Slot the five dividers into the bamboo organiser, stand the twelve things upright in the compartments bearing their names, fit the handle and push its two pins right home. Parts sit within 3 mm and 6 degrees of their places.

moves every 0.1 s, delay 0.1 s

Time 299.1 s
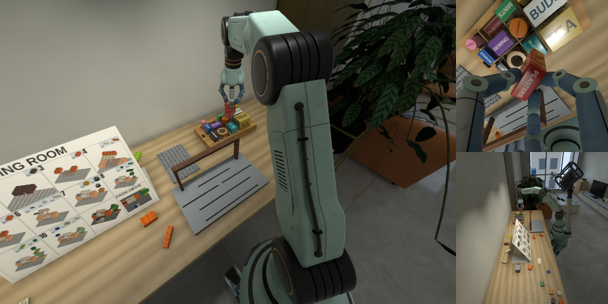C549 R503599403498600502583503444025t500477647i515512645m485512645e525532317 E464549

R463517519501518501500
R466518518501517501500
R473515515501513501500
R482511510501509501500
R491506505
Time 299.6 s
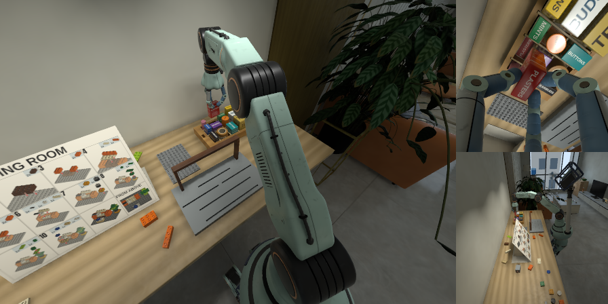C549 R484607413498600504561504421025t500477647i515512645m485512645e515547329 E464549

hold
R500499500
hold
R500502500
R500511500501501500500
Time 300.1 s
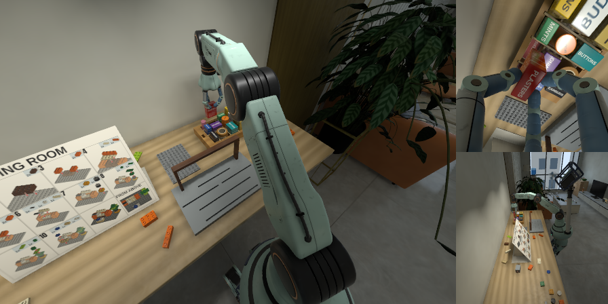C549 R481608414497600504558505419025t500477647i515512645m485512645e514550330 E464549

R501520500
R501526500
R500529500
R500529500
R500526500
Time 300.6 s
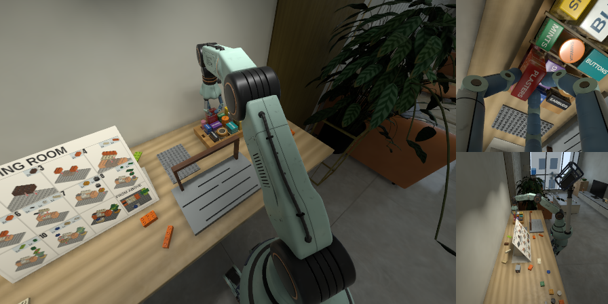C549 R481620414498600505557505418025t500477647i515512645m485512645e514549330 E464549

R500520500
R500513500t500510496
R500506500t500506497i499496499m500496499
Rt500499499i506500501m494500501
Rt500494500i511502502m489503502
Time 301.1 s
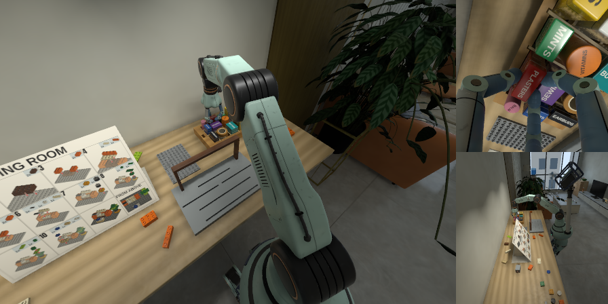C549 R481629414497600505557506418025t500477647i514512644m486512644e513551331 E464549

Rt500494500i511503502m488503502
Rt500495500i510503502m490503502
Rt500498500i508503502m491502502
Rm493502502
Ri505502501
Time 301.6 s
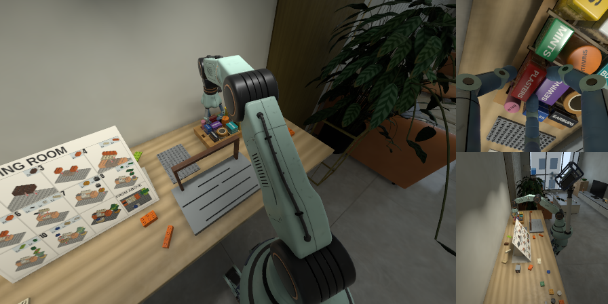C549 R481629414497600505557506418043t500470647i525514646m475514646e513551331 E464549

hold
hold
R500492500t500501500
R500480500i502501501
R500470500i498499500m501500500
R500467500i496499499m503499499
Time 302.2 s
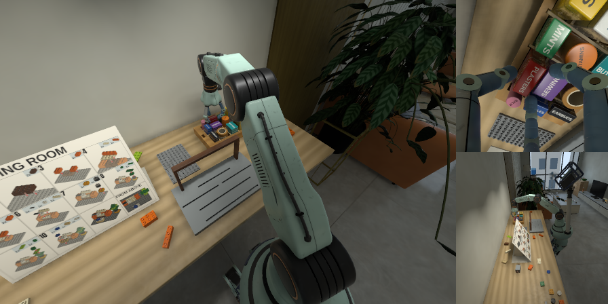C549 R481625414497600505557506418049t500470647i530516647m471516647e514550330 E464549

R500472500m504499499
R500479500
R500489500
hold
hold
